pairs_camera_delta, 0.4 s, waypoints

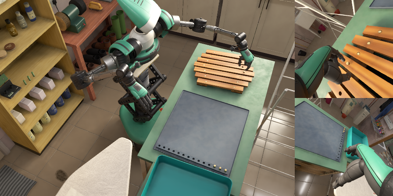R -26 16 1516, 6 63 77, 80 44 -42, 96, tips 15 -12 123, 21 106 124, 4 106 125, -12 107 122, -28 104 102. L 678 -220 1911, -1 58 81, -66 -61 44, 25, tips 15 -19 124, 15 -74 126, 6 -44 74, -9 -40 66, -21 -39 59. Base. Camera 1449, -6 -63 -77

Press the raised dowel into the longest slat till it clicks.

R: position x=+0 y=+0 z=+0 thumb thumb_x=+0 thumb_y=+0 thumb_z=+0 index index_x=+0 index_y=+0 index_z=+0 middle middle_x=+0 middle_y=+0 middle_z=+0 ring ring_x=+0 ring_y=+0 ring_z=+0 little little_x=+0 little_y=+0 little_z=+0 | L: position x=-6 y=+3 z=+14 rotation rx=-0.1 ry=+0.0 rz=+0.0 grip=-1 thumb thumb_x=+0 thumb_y=+0 thumb_z=+0 index index_x=-1 index_y=+0 index_z=-1 middle middle_x=+0 middle_y=+0 middle_z=+0 ring ring_x=+0 ring_y=+0 ring_z=+0 little little_x=+0 little_y=+0 little_z=+0 | base forward=+0 left=+0 turn_left=+0.0
